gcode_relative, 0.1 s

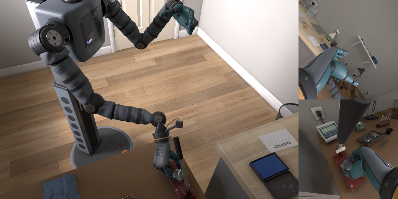R 590 -258 35, 67 -7 -74, -10 -100 0, 19, tips 16 23 124, 15 69 125, 6 45 63, -10 43 56, -22 42 51. L 429 87 471, -14 -98 14, -99 14 1, 96, tips 15 12 123, 21 -106 124, 4 -106 125, -13 -107 122, -28 -104 102. Camera 650 -680 874, -27 64 -72, 92 39 0

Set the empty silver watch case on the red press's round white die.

T1 G91 G1 X0.0 Y0.0 Z0.0 A0.0 B0.0 C0.0 S4.4
T1 M100 (thumb) -0.1 -1.2 0.0
T1 M100 (index) -0.5 1.2 0.0
T1 M100 (middle) 0.0 1.0 0.8
